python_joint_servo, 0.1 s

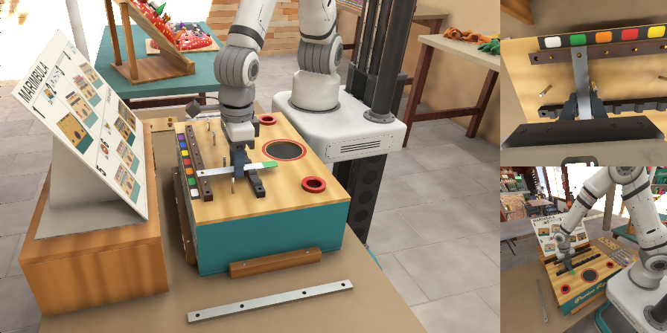R joints -43 26 116 0 39 46, 404 319 171, 0 0 -100, -5 -100 0, 26. Torso joints 485. Base. Camera 593 983 609, -27 -80 -53, -95 31 1
arm.servo_j([-0.748, 0.449, 2.017, -0.001, 0.673, 0.796])
arm.gripper.move(0.026)
torso.move(0.485)
base.move(0.000, 0.000, 0.000)

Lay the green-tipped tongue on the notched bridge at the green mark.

arm.servo_j([-0.748, 0.450, 2.017, -0.001, 0.671, 0.796])
arm.gripper.move(0.038)
